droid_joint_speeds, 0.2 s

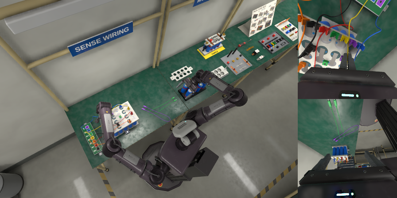R joints 32 147 -62 122 -19 68 46, 269 -420 285, 23 63 -74, -94 34 0, 110. L joints 106 13 -118 59 -67 32 52, 629 81 176, 3 -18 -98, 100 3 3, 2. Torso joints 673. Base. Camera 139 322 1560, 21 -37 -91, -78 -62 7

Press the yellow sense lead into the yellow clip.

[0.00, 0.00, 0.00, 0.00, 0.00, 0.00, 0.00, 0.00, 0.34, 0.12, 0.04, 0.38, -0.05, -0.18, -0.24, 0.95, 0.000, 0.000, 0.000, 0.00]
